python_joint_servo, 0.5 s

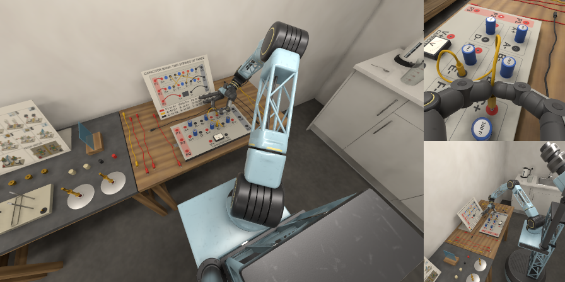R joints 40 56 17 85 24 88 -57, 637 -152 76, -31 81 -50, 93 36 0, 0, tips 0 -14 157, 30 126 156, 0 7 160, -30 125 157. Torso joints 511. Base. Camera 4 173 790, 51 -24 -83, -43 -90 0
arm.servo_j([0.702, 0.985, 0.290, 1.485, 0.411, 1.537, -1.002])
arm.gripper.move(0.000)
arm.move_thumb(0.000, -0.014, 0.157)
arm.move_index(0.030, 0.126, 0.156)
arm.move_middle(0.000, 0.007, 0.160)
arm.move_ring(-0.030, 0.125, 0.157)
torso.move(0.511)
base.move(0.000, 0.000, 0.000)

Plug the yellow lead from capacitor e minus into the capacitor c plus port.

arm.servo_j([0.715, 0.997, 0.297, 1.479, 0.410, 1.518, -1.042])
arm.move_thumb(0.000, -0.013, 0.156)
arm.move_middle(0.000, 0.003, 0.157)
arm.move_ring(-0.030, 0.128, 0.154)
